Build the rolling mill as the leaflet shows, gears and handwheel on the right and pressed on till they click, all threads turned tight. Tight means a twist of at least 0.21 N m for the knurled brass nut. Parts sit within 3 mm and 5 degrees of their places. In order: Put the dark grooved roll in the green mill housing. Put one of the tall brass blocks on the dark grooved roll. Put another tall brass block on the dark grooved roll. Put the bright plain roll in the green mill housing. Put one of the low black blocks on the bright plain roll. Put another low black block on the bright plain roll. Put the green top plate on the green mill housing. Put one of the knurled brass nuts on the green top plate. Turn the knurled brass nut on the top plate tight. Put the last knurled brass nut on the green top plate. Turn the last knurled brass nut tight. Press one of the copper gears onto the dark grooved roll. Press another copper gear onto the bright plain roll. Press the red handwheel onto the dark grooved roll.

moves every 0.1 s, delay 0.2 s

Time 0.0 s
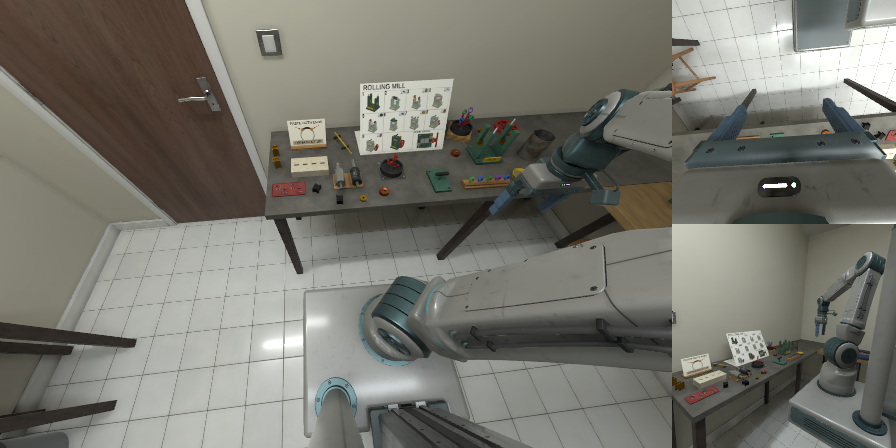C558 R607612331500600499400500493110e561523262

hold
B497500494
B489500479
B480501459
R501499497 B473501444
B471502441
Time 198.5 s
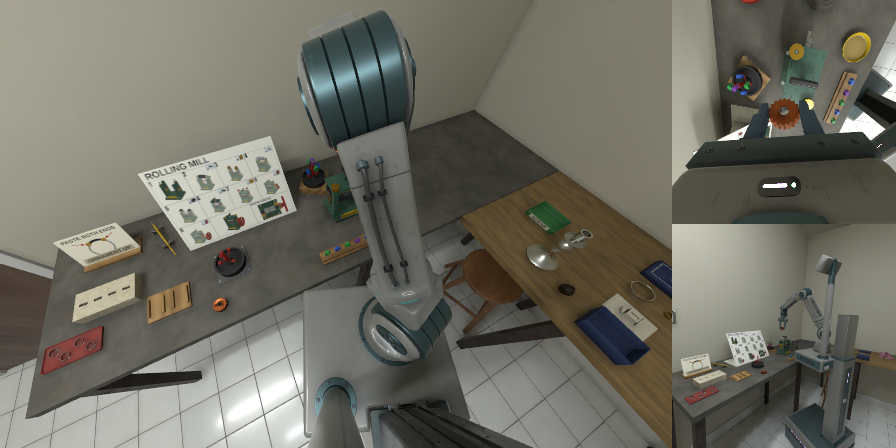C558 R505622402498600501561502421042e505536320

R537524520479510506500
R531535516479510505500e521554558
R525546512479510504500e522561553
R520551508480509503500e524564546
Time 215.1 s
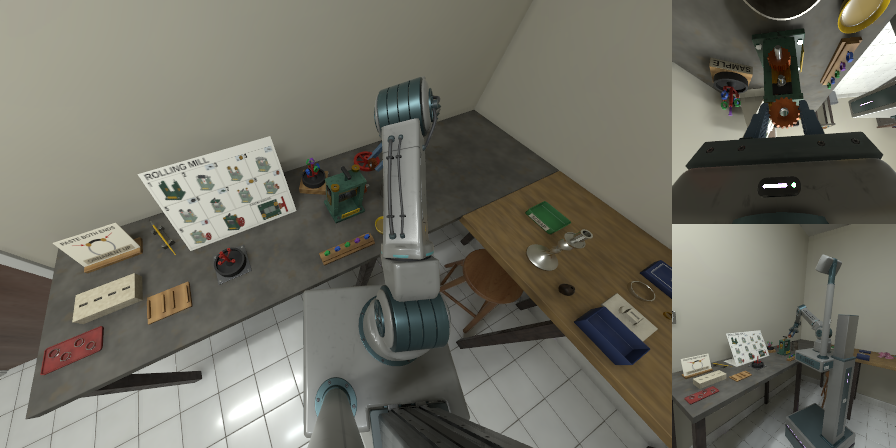C558 R533648405436570470543500410042e532565355

R500500500
hold
hold
hold
R500503500
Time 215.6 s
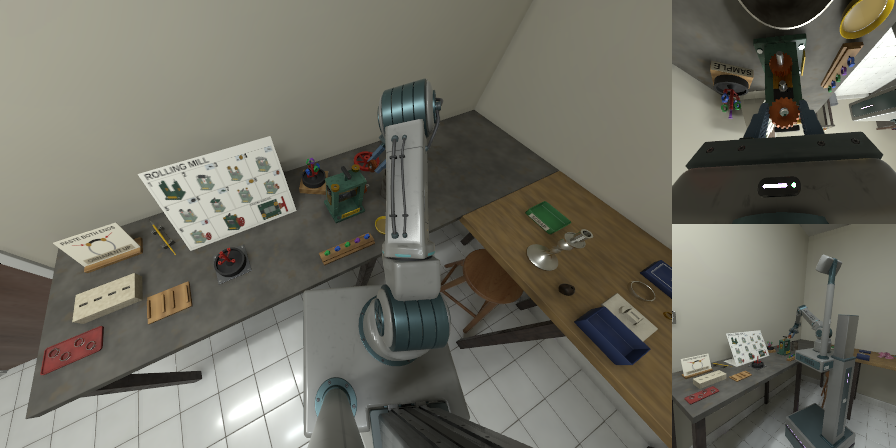C558 R533649405436571470543500410042e532565355

R500508500
R500516500
R501521501
R501524501
R501524501
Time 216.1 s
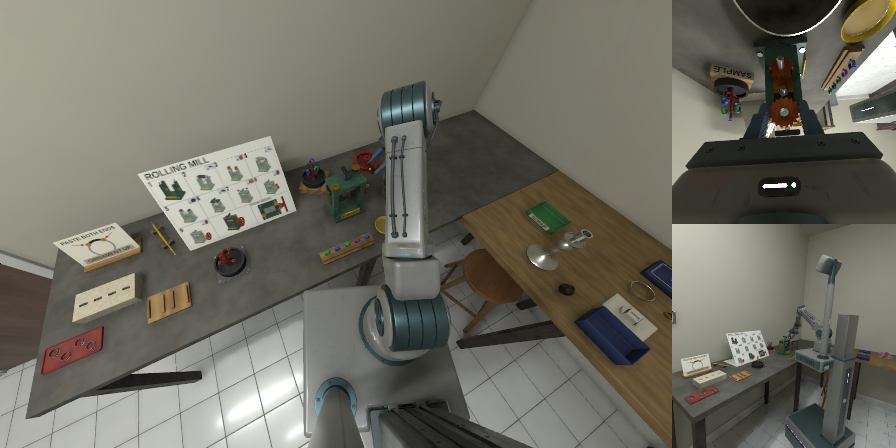C558 R533654405436570470543500410042e533568357

R499519500
R498513500
R496507498
R494502497
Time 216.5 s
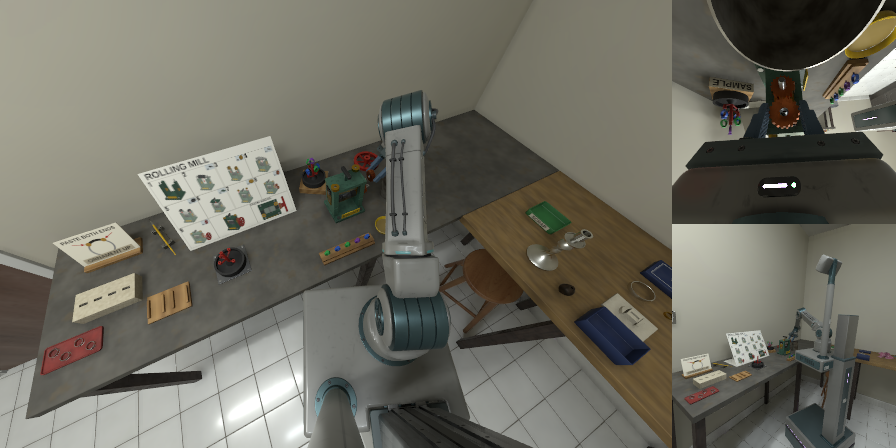C558 R533662405436570470543500410042e534572359

R492499496
R492499496e491496498
R494500497
R496500498
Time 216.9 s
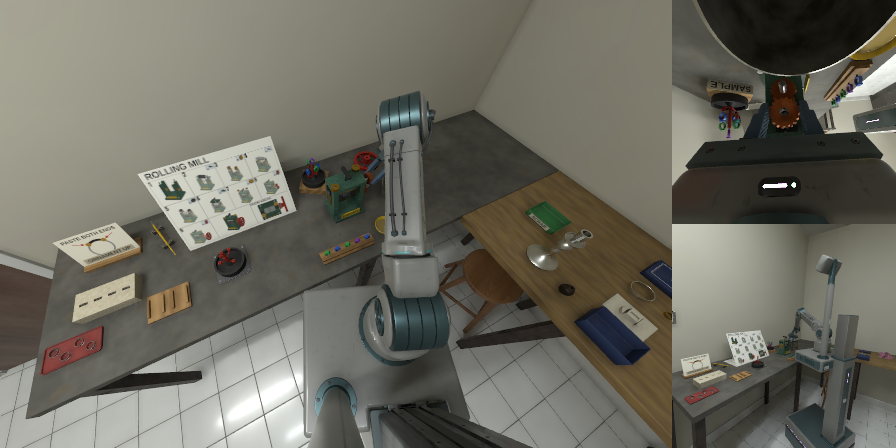C558 R531664405436571470543500409042e532572359

R498500498500500500500
R499499499
hold
hold
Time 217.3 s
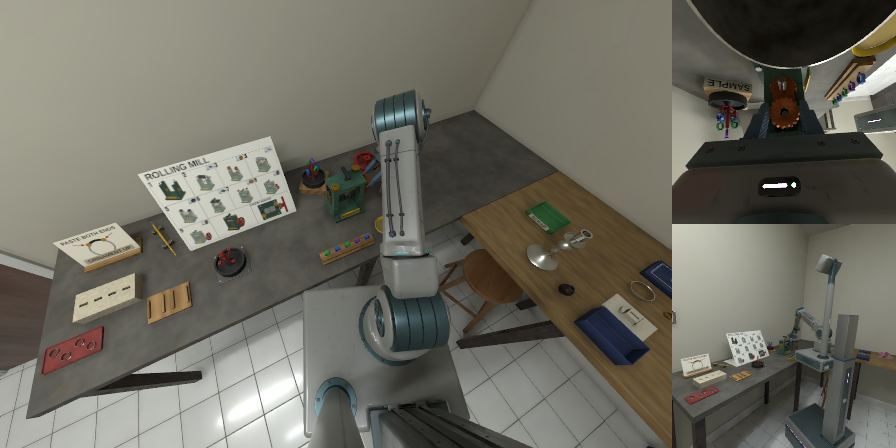C558 R529665403436571470542500409042e530571358

hold
R499500499
R497500498
R494499497
R492499496
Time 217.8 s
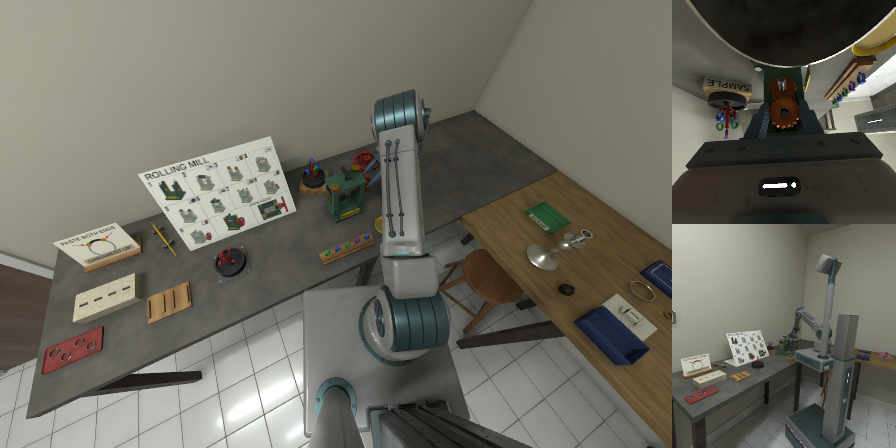C558 R529665403436571470542500409042e530571358

R491499496
R492499496
R492499496
R492499496
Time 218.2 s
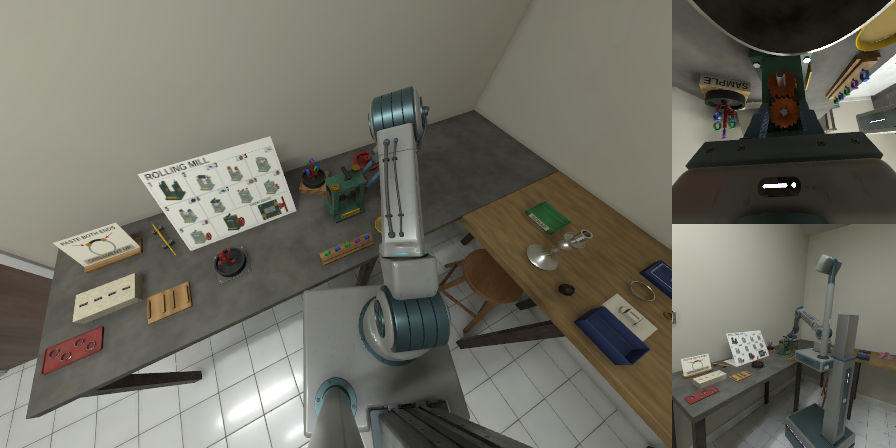C558 R526664402436571470542500409042e528569357

hold
R492499496
R491499496
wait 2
R493499497
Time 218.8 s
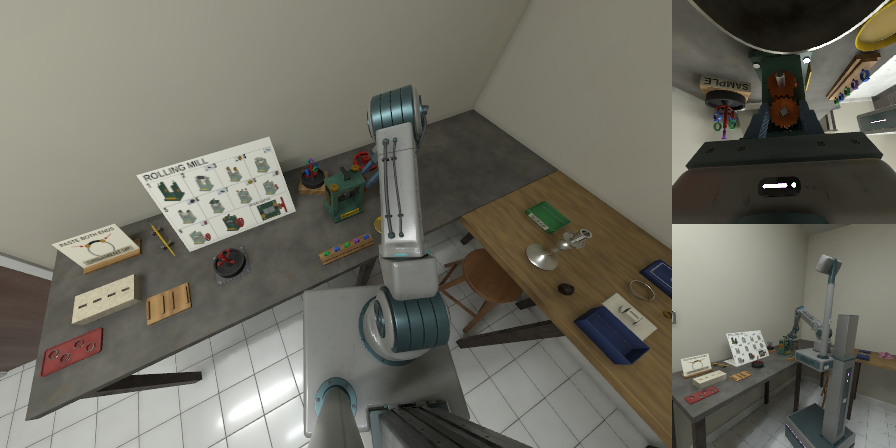C558 R525665402437572471542500409042e527569356

R495499498
R498499500
R502499501
R505499502
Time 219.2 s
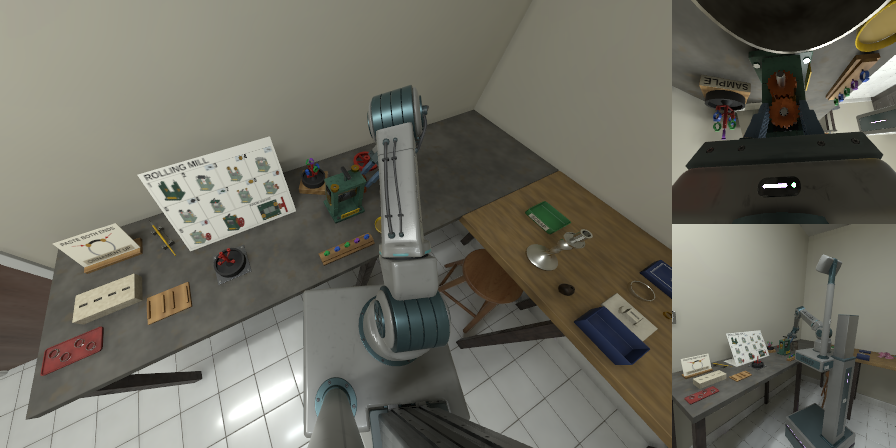C558 R526664402437572470542500409042e528569357

R505499502
R506499502
R505499502
R504499501
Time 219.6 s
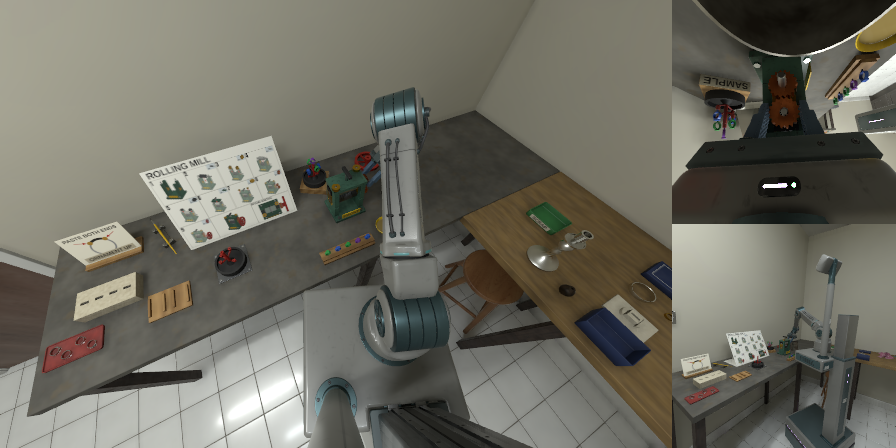C558 R527664403436571470543500410042e530570358

hold
hold
R504500501500501500511
hold
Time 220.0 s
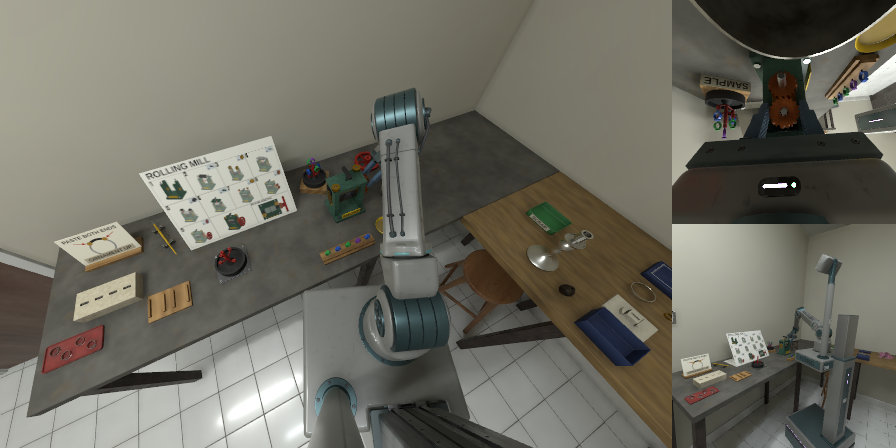C558 R527664403436571470543500410042e530570358

R503499501500500500500
hold
R498499500
R502497501
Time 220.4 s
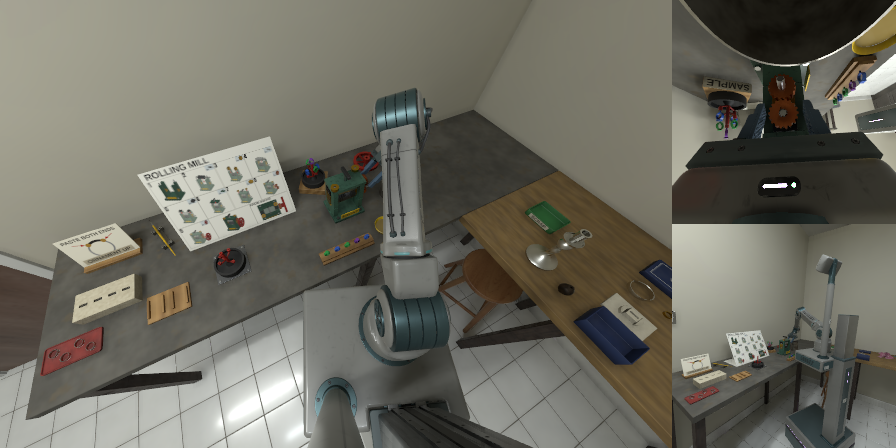C558 R528664403436571470542500409053e530570358

R505494504
R509492509500503499500
R512493518501508498500e504504502
R514497529501515497500
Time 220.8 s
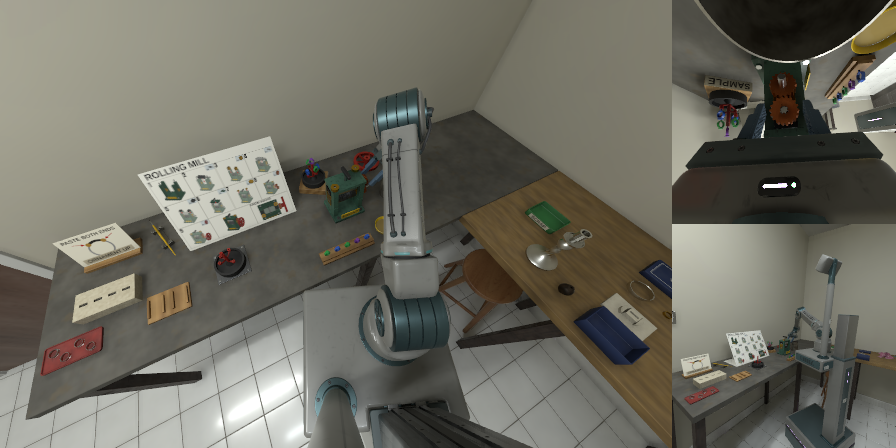C558 R529663404436571470542500409053e531570358

R514504541501523497497
R514512552501531497500
R514518560501536497500
R513521564501539499500e507522509
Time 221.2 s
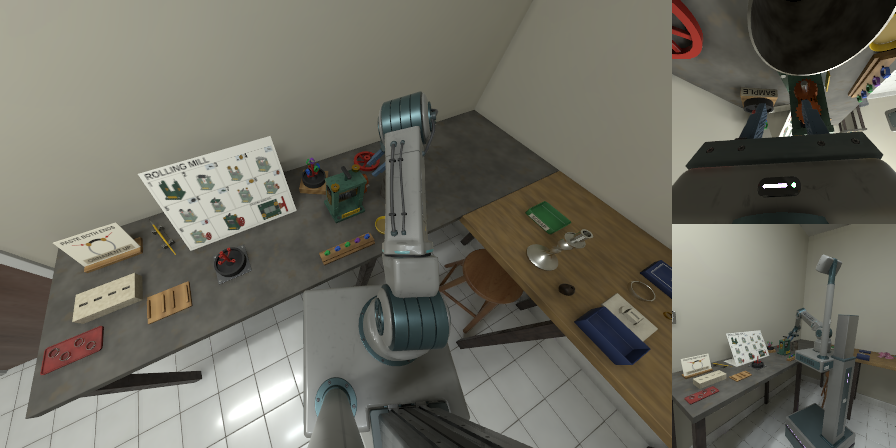C558 R535662418434574488518499402050e534573359

R511521564502539502500e504524509
R510522560503537503500
R508522552503531504500
R504520540502523504500
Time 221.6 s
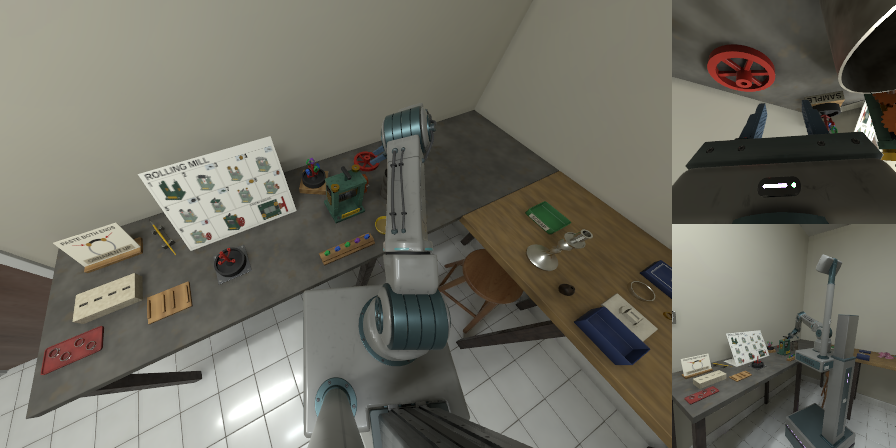C558 R540671444437574524465500406050e538582363

R501518527502515503500
R498513515501508501500
R497508506
R498503502
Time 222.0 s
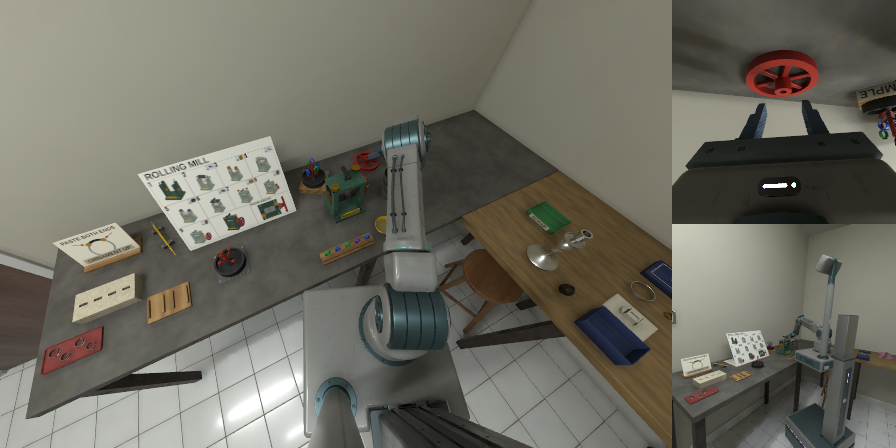C558 R542679458444571543439500420050e540591365

hold
R500500500
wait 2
R499502500
R497506501
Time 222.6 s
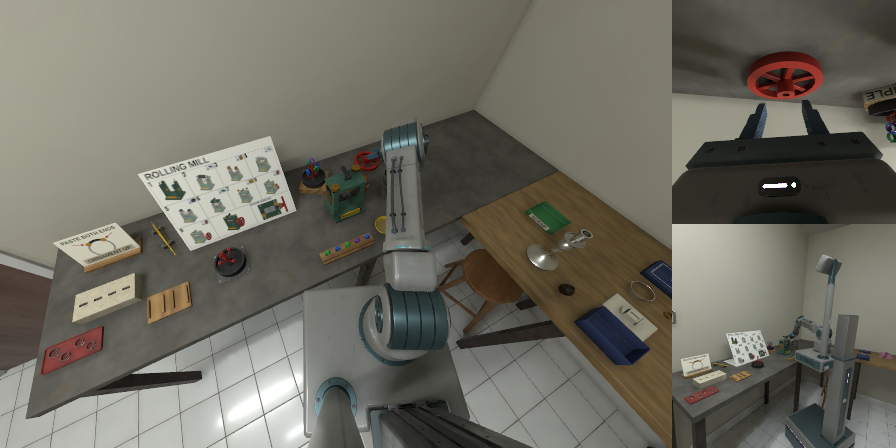C558 R541681459444571543438500421050e539593366

R494511502
R492515503
R492516504
R492515505
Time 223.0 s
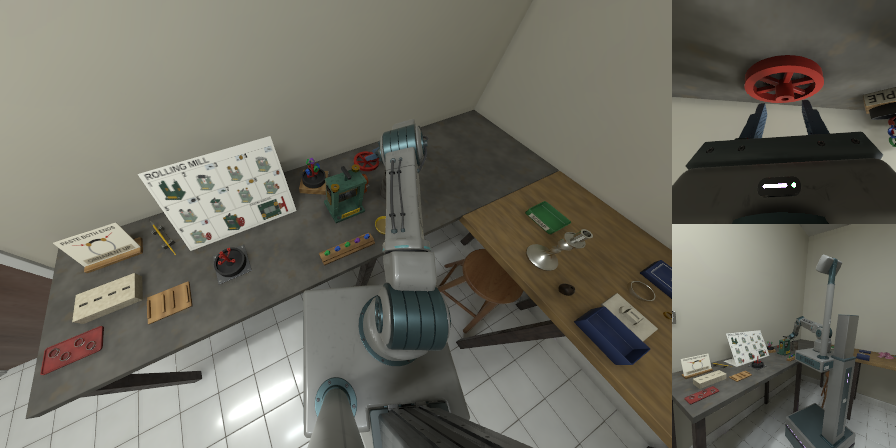C558 R539685460444571543438500421050e539596367

R494512504
R496507502501500500500
R499503501
hold
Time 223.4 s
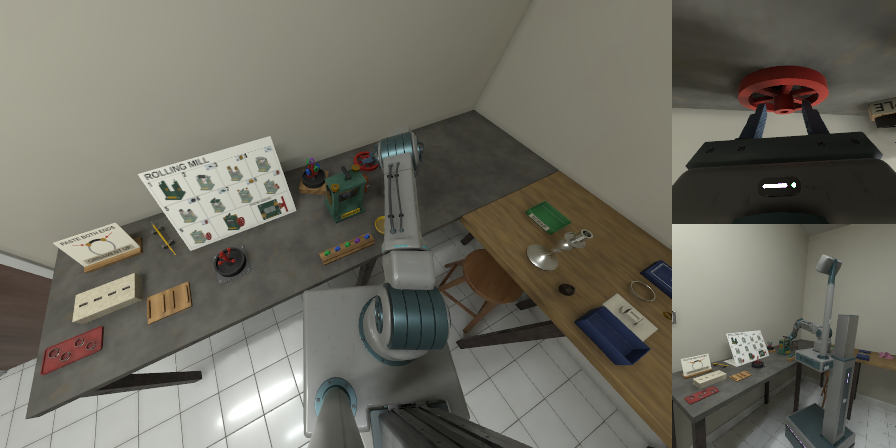C558 R537690462444571543438500421050e539601367

hold
R500500500500500500460
R500500500500500500460
R500500500500500500460
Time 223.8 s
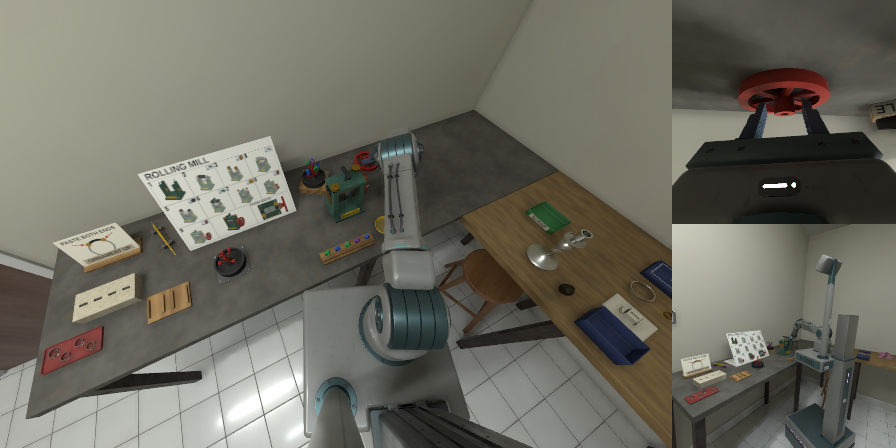C558 R537690462444571544438500421050e539601367

R500500500500500500490
R500500500500500500490
R500500500500500500490
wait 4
R501496499
R503491498500500498500
R509482496502498492500e487480497
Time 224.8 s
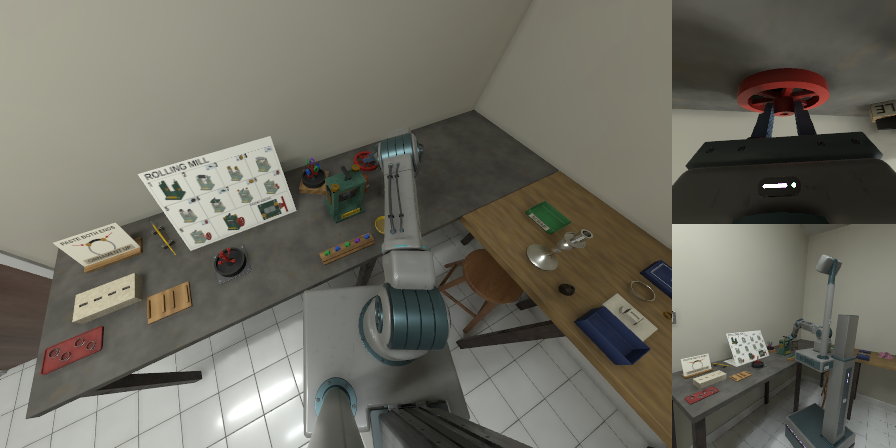C558 R537690462444571544439500421029e539601367

R516475492504496485500e482469495
R528468487506493477500
R538465482507491469500
R546467478506489463500
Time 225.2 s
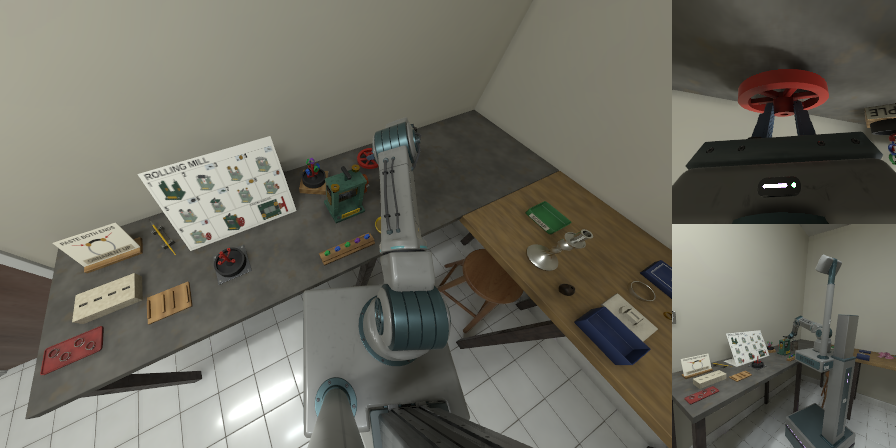C558 R542683459454577544443512419028e535594366

R550473475503487460500e468467485
R555483474500486459500e469482489
R558493472497485459500e472493493
R559505470493485459500e475506498
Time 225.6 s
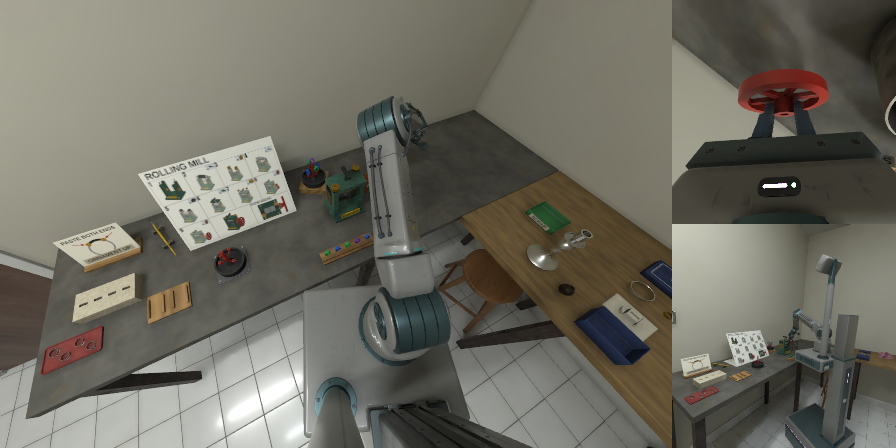C558 R564670449496590544478542412028e520575359

R561512470490486460500e477518503
R560515470487486461500e477530507
R558514471485487463500
R549514475486490468500
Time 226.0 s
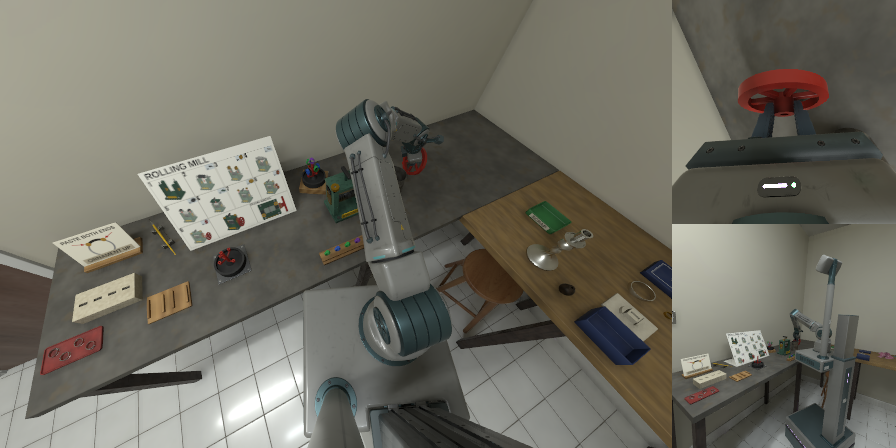C558 R586673438533587537515534407028e513578359

R539513480488493475500
R525512487492495484500
R514510492495497491500
R506507496498499496500
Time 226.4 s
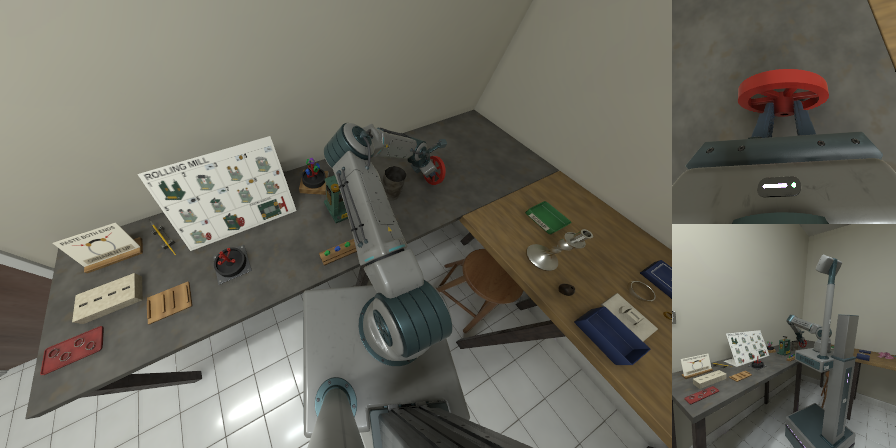C558 R605679427563573527536504407028e506595362

R502508498
hold
hold
R502508498
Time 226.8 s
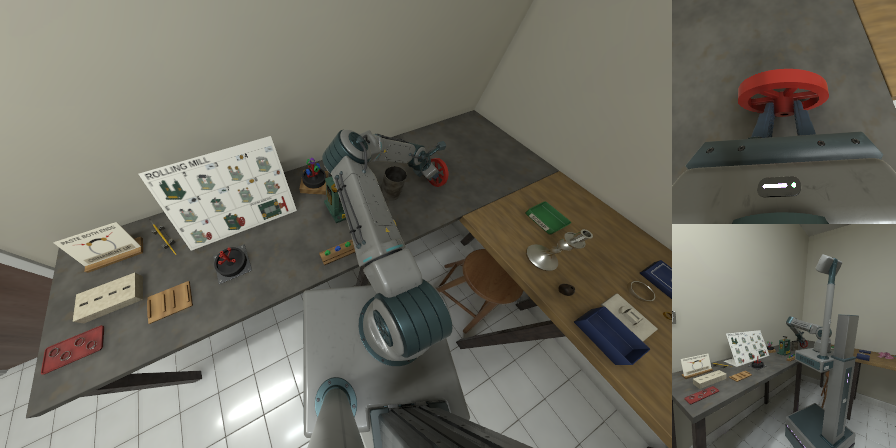C558 R606679427566570528538501407028e505597363

hold
hold
R502505498
R502503498499501501517
R502502498
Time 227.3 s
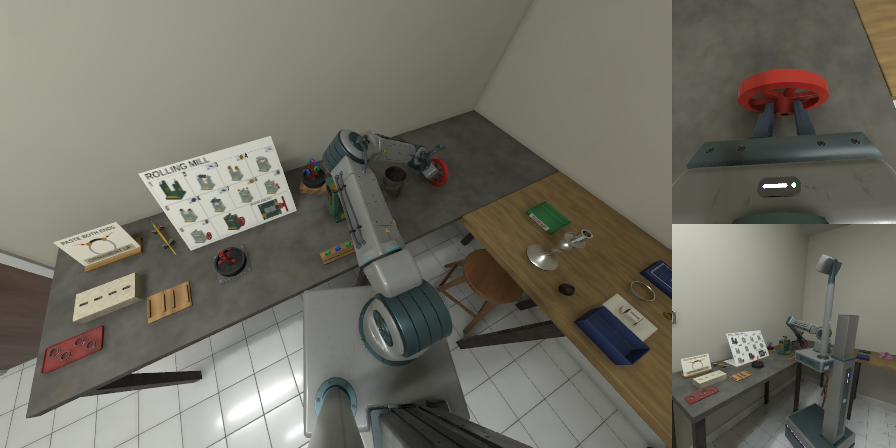C558 R606679427566570528538501407028e505597363

R501500500499500500500
hold
R499500500
R497498499
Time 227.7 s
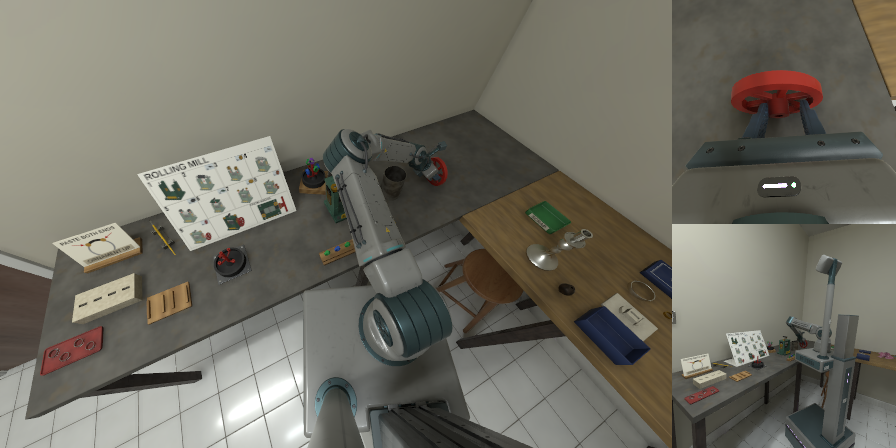C558 R607679427565571527537501407045e505597363

R495495497
R491490496501501501500
R489485495502504503500e488491494
R487479494504508507500e490488494
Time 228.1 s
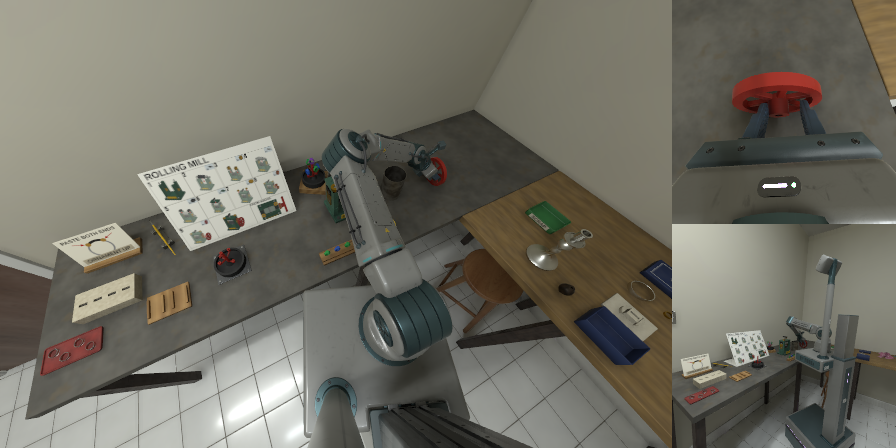C558 R605678426565571527537500407045e503595361

R488476494507513512500
R491473495509520518500
R494472497511525522491
R496472498511530523500
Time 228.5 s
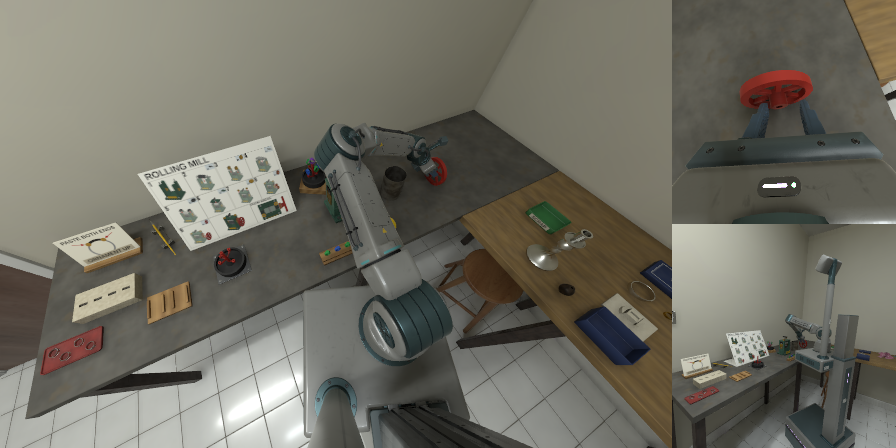C558 R600669424560577524523512403045e501588359

R499473498510532524500e523487503
R501477500508534523500
R506481502506535523500
R512487505504535522500
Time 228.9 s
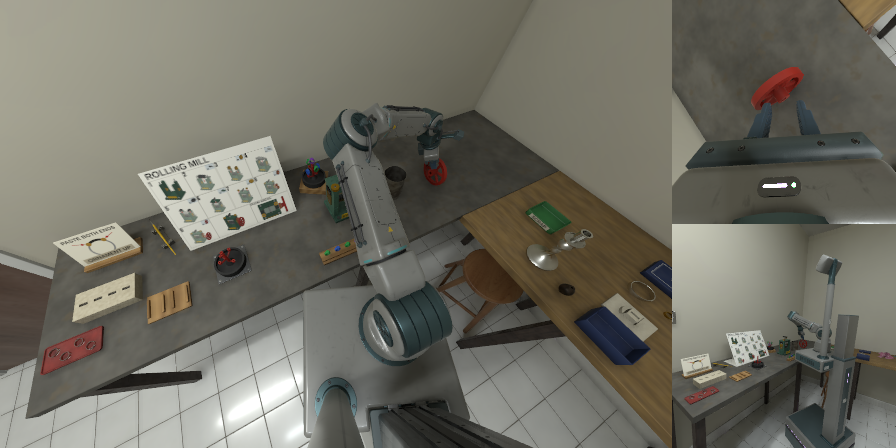C558 R598658423540591515474527407036e510582360

R517492506502535521500
R519500507500534518500e556517510
R519506507498530516500e555522507
R515511506498523512500
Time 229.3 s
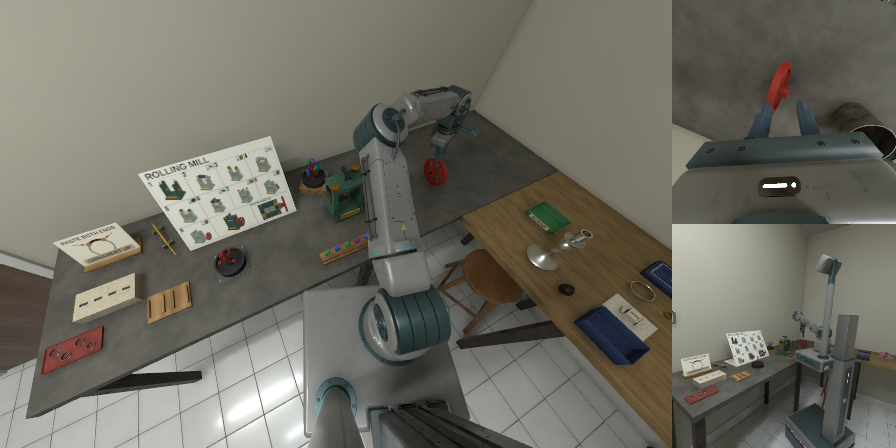C558 R603653425516599506425516435036e531584364

R511511504499517509500
R505511503500509505500
R502509502500504502500
R500505501
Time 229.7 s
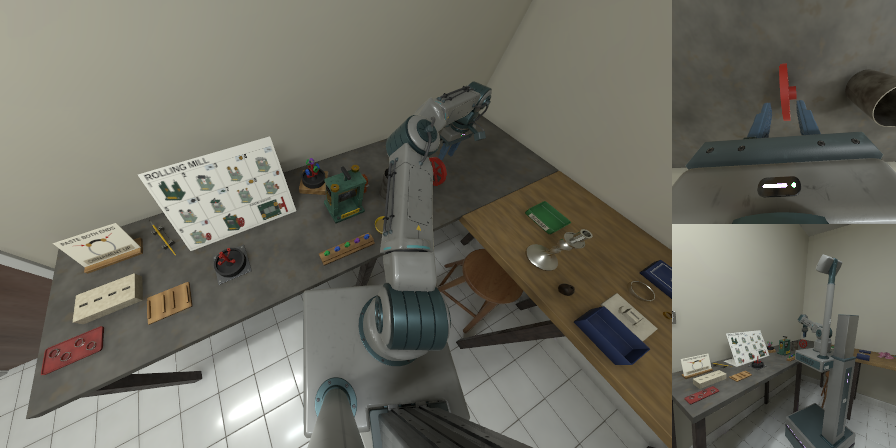C558 R609657427502600501409502460036e545590365

hold
R500500500
hold
hold
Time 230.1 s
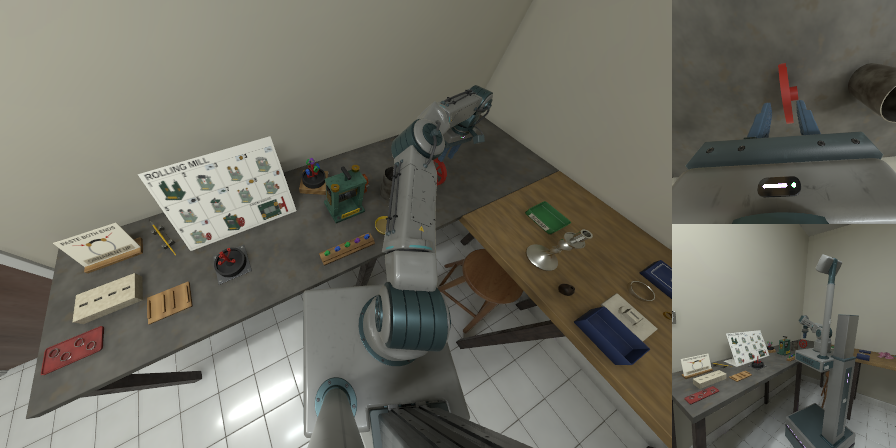C558 R609659428500600500407500463036e547592365

hold
R498503501500499500500
R497507504500498500500
R495511506500496500500
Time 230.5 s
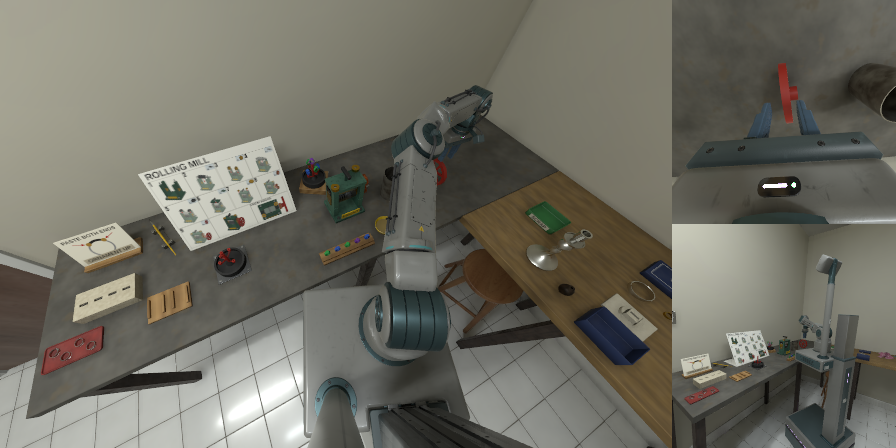C558 R609659428500600500407500463036e547592365

R495514506500496500500
R496516504
R498516503500499500500
R500514501
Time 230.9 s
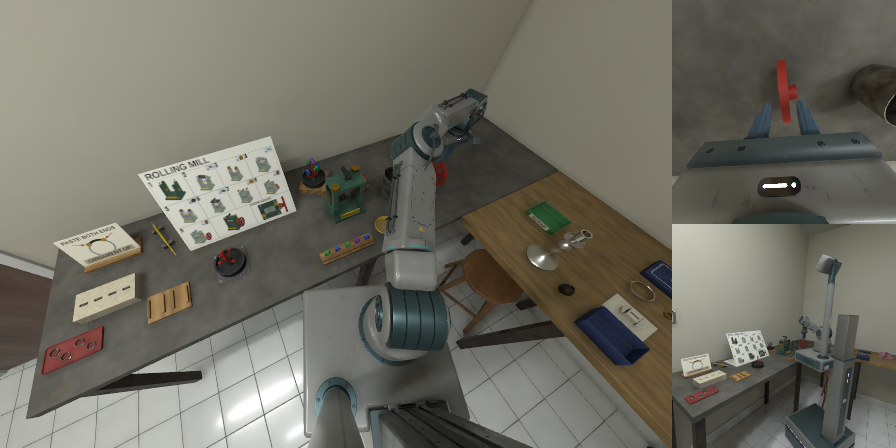C558 R607664430500600500409500458036e547595366

R500510500
R500505500
hold
hold
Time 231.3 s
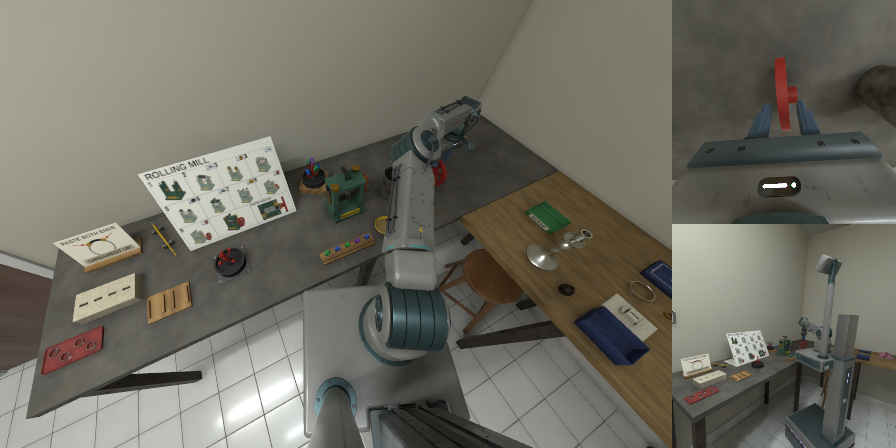C558 R607669430500600500409500458036e547597366

R500500499500500500464
hold
hold
hold
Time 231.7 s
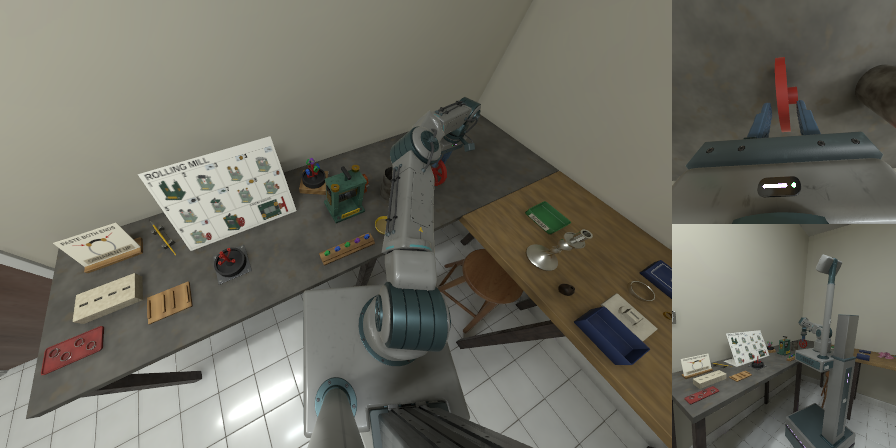C558 R607670430500600500409500458018e547597366

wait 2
R500495500
R498490499
R491480497e486490500
R482471494e477481499
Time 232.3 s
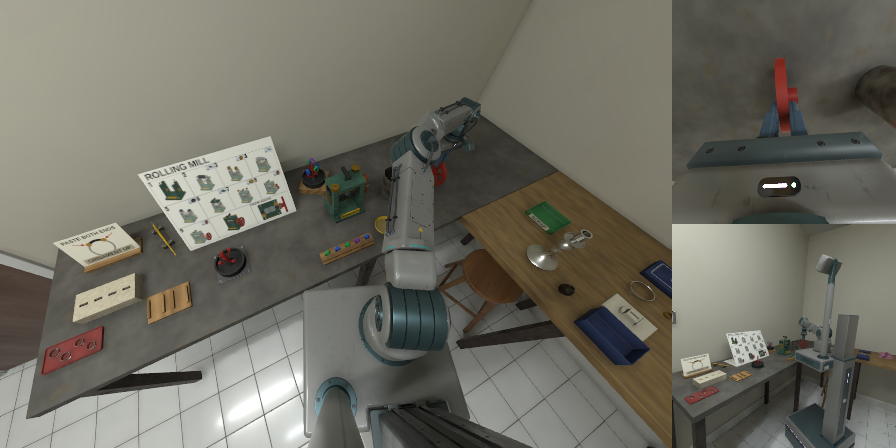C558 R607669430500600500409500458014e547596366

R471461491e466471496
R464455488
R458452486
R455452484
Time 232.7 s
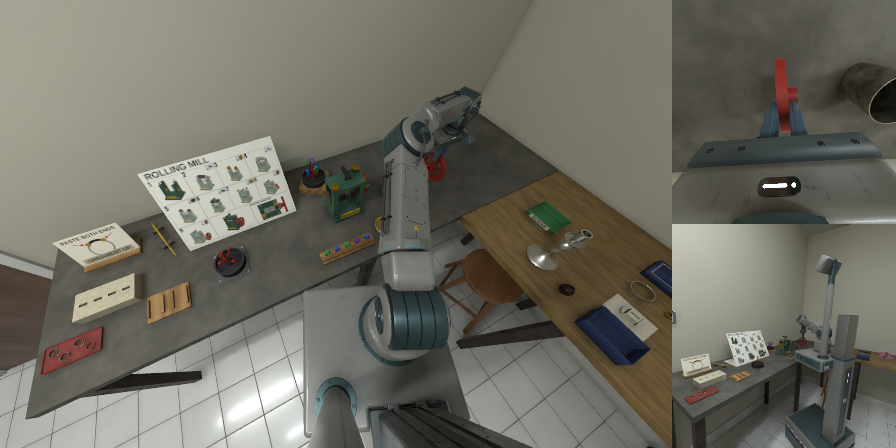C558 R600659428500600500409500458014e538589365

R454452484499499500500e457466481
R454454484e459470479
R452459484e460473477
R449466483e459475474
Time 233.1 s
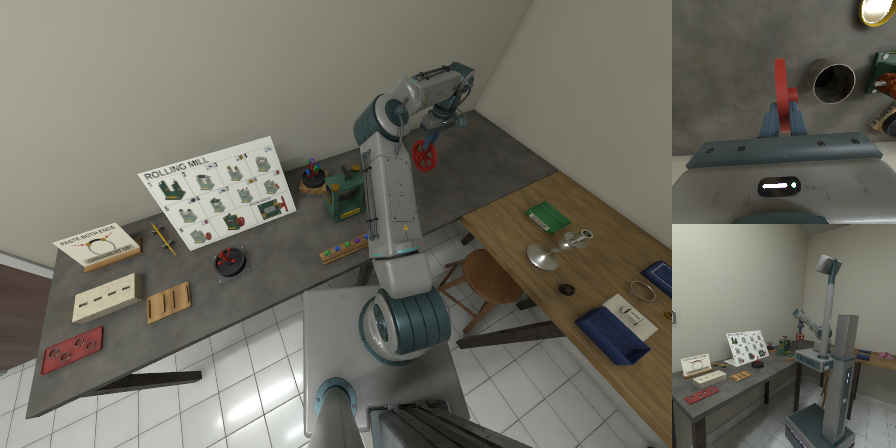C558 R580637422500600500410500457014e516571356

R446476482e458479473
R445487482e458484472
R449501483e461491474
R455514485e465498479
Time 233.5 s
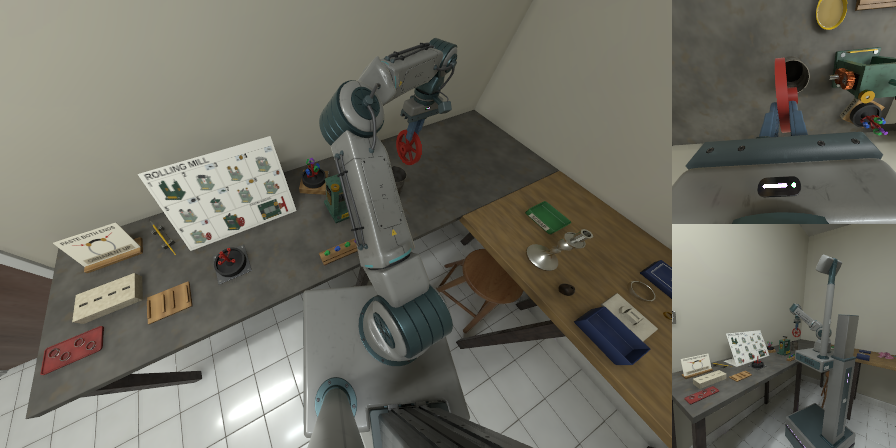C558 R561625416500600500410500457014e503563348

R467529489e473507489
R478542493e480514497
R490552497e488520506
R497555499e493522511
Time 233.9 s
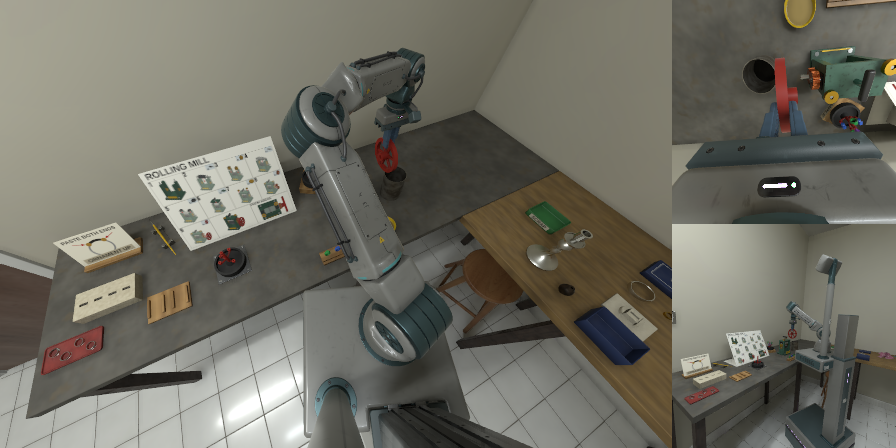C558 R543630410500600500410501457014e488562340

R500550500e496522512
R500540500e498518510
R500526500e500512507
R500515499e500507504
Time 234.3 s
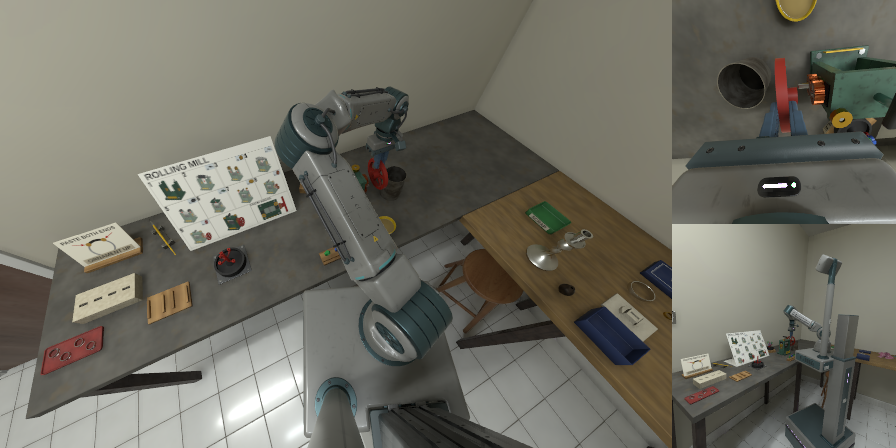C558 R540653409500600500410500457014e484571343

R500506499
hold
hold
hold
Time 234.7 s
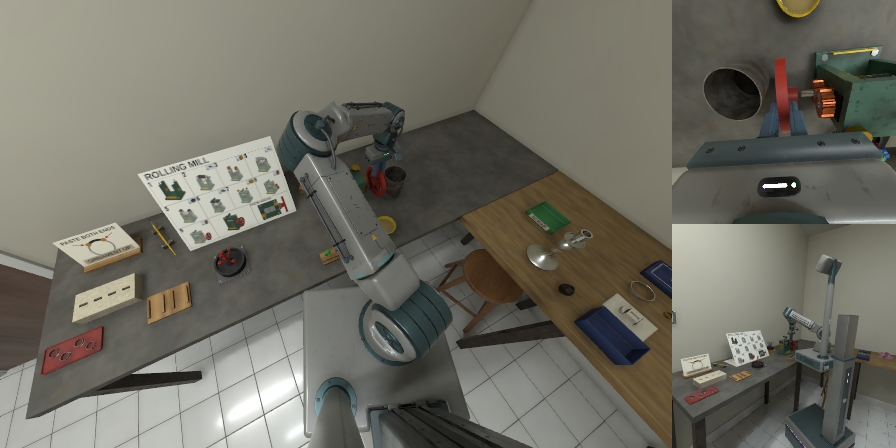C558 R540661409500600500410500457014e484575345

R501500500
R501502500
R501504500
R500504500
R498503498500499501500
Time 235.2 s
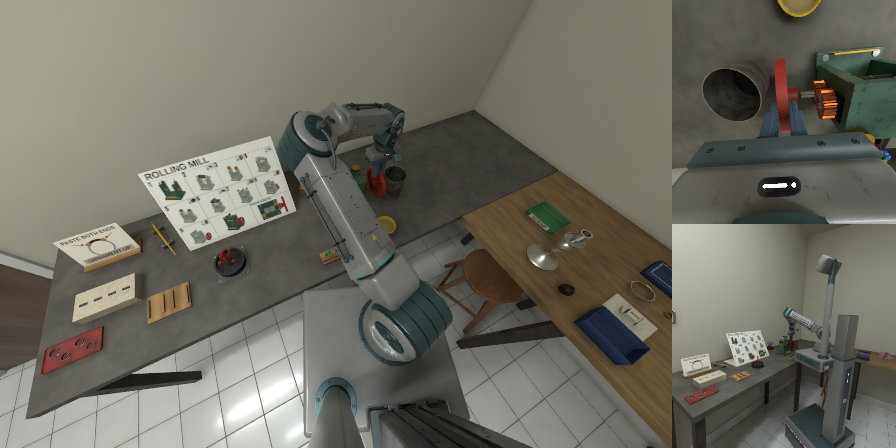C558 R540662409500600500410500457014e484575345

R495502497
R493500496500500500500
R492499496
R493498497
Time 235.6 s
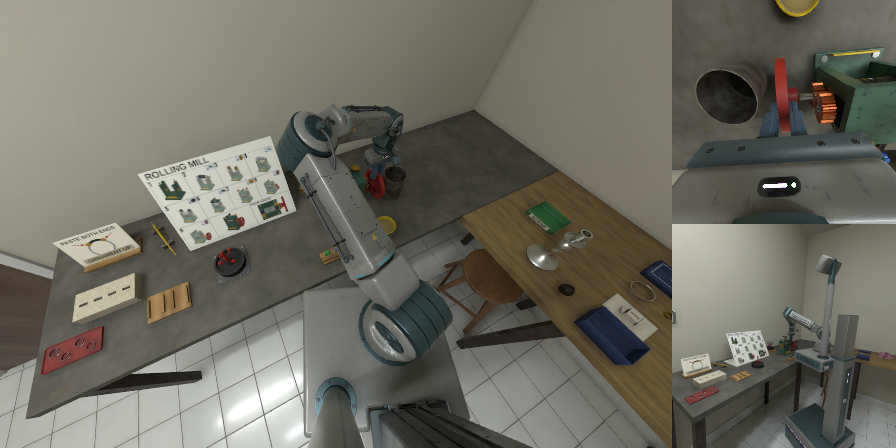C558 R538664408500600500410500457014e483575344

R494499497
hold
hold
hold
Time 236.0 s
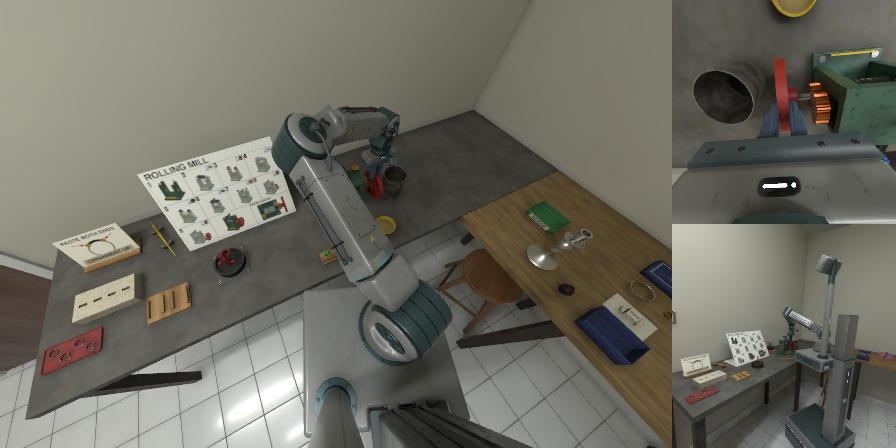C558 R537663407502600501410502457014e481575343

hold
R497499499
R497499498
R497499497
R498499497
R497498498
